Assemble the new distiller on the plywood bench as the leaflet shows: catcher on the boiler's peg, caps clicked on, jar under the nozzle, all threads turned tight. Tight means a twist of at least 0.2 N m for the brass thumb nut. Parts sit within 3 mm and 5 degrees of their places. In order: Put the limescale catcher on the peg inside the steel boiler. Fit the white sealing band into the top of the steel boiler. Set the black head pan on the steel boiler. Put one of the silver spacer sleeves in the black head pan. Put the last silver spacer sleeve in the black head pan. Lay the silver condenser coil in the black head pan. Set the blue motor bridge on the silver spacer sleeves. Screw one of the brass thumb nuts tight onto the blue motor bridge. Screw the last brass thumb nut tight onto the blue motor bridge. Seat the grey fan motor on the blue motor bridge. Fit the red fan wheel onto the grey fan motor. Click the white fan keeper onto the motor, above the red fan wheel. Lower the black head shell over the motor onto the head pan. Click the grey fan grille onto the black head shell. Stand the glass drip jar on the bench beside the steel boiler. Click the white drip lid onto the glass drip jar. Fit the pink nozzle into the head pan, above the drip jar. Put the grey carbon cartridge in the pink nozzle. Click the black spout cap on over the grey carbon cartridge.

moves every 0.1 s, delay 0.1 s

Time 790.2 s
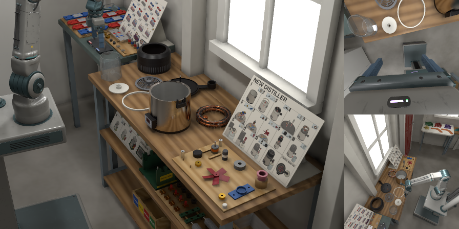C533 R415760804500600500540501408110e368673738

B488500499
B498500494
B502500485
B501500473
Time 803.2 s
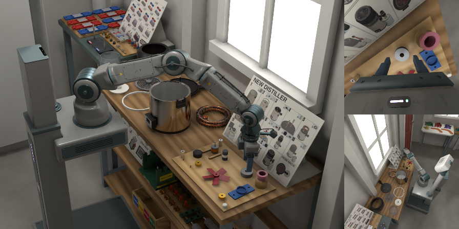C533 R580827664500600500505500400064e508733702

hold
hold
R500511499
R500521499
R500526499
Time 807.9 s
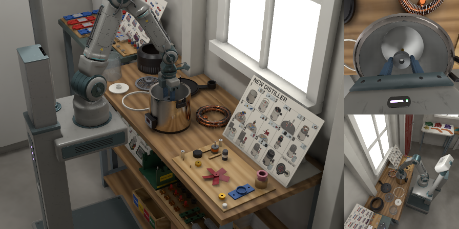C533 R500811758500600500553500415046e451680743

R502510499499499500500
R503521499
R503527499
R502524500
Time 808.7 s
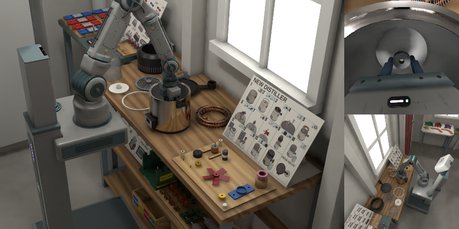C533 R501823758501600499553499415046e461686748

R500513500
R500511500
R500506500
hold
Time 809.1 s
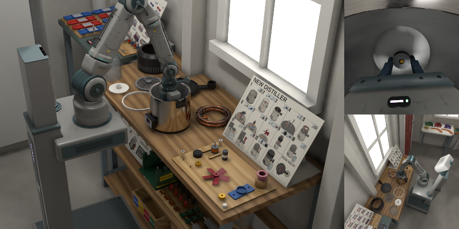C533 R501828758501600499553499415046e465689749

R500500500
hold
R500500500500500500512
R500500500
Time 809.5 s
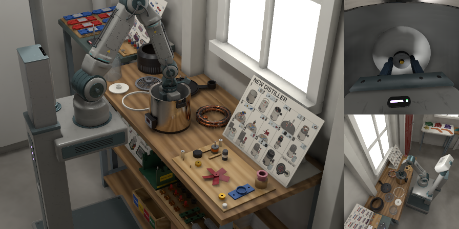C533 R501828758501600500553499415046e465689749

hold
hold
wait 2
R500487500
R500471500
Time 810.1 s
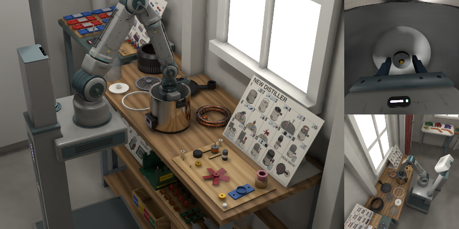C533 R501827758501600499553499415058e464688749

R500453500
R500442500
R499437502500501500500
R495440506
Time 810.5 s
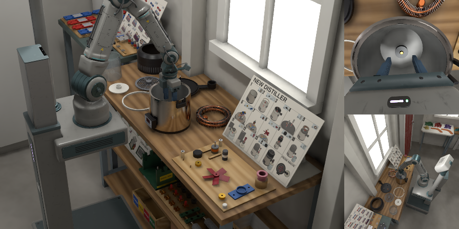C533 R501808758501600500553499415058e452680743

R487453519500502501500
R478468534500504501500
R470482547499505501500
R466491554500506500500
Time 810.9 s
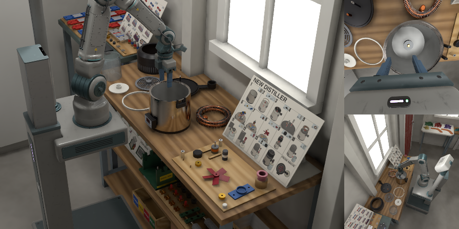C533 R492790770501600500549499413058e436673734

R465502556500506500500
R465513555500506500500
R467524552500506501500
R469532549501505501500
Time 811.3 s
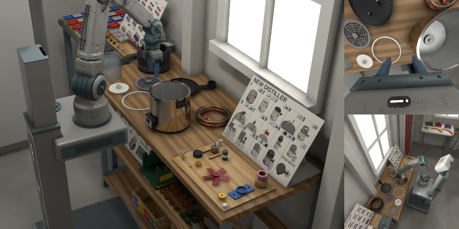C533 R477794792500600499541499409058e434676744

R471538546501505500500
R472542545501505500500e498522549
R473544544501505500500
R473544543501504500500
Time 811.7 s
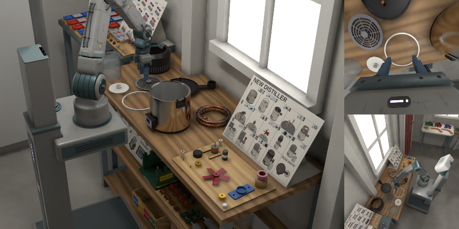C533 R465811811500600499535499406058e434684763

R475543541501504500500
R478541537501504500500
R485536524
R493528511
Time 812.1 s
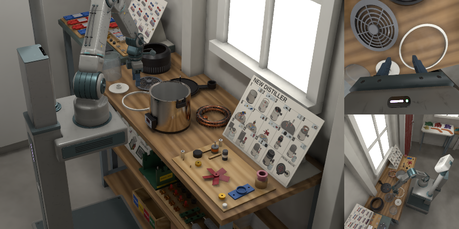C533 R456826824500600499530499405058e432694777

R499515503
hold
hold
R500500499
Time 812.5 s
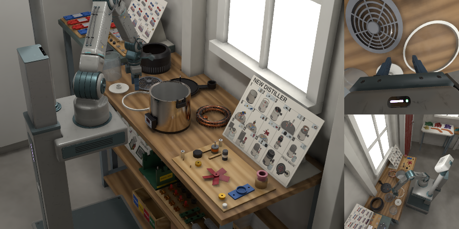C533 R455831826500600500530500404058e432699782

hold
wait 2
R502508496500500500468
R503515494
R502519494
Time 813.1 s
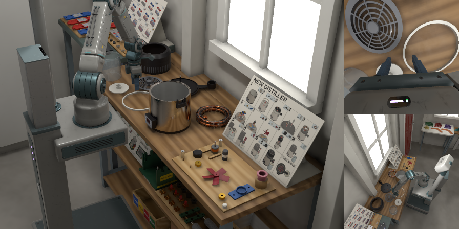C533 R455832825500600500530500405049e433699783

R501516498
R500510499
hold
hold
